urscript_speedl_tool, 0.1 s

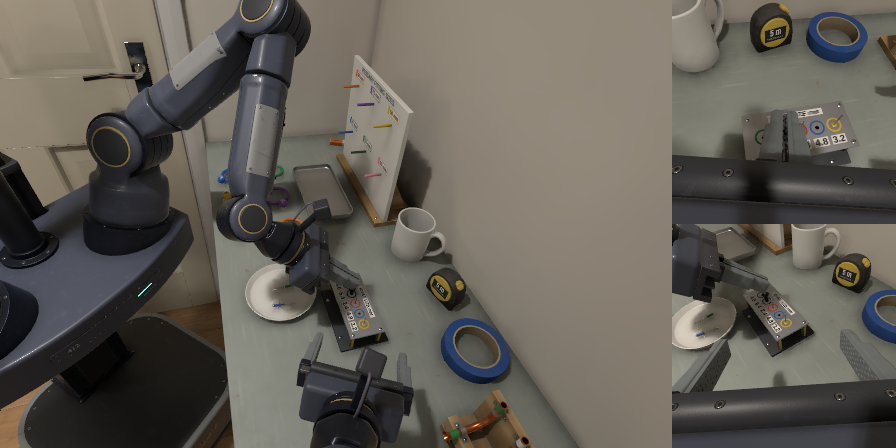R 76 476 254, 19 47 86, 98 0 -22, 110. L 73 510 411, 79 61 3, 4 0 -100, 2. Camera 591, 6 67 74, 100 -9 0

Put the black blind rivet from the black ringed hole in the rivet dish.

speedl(in_tool([0.001, -0.003, -0.002, 0.00, 0.00, 0.00]), a=5) # right
rq_move(1) # right
speedl(in_tool([-0.002, -0.019, -0.127, 0.02, -0.31, -0.12]), a=5) # left
rq_move(254) # left
